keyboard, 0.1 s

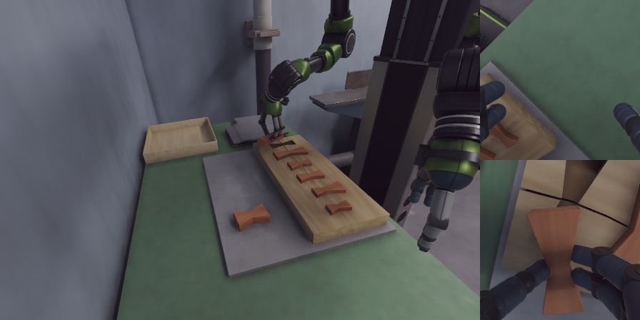R 90 394 817, -1 100 -1, 63 0 -77, 16, tips 0 -16 145, 12 17 146, -12 16 147. L 297 318 294, 0 100 0, -52 0 -86, 98, tips 0 58 145, 12 -57 147, -12 -57 147. Base. Camera 499, -4 52 85, 100 7 0

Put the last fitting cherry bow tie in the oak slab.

R> d10 f4 w4 e4 x15
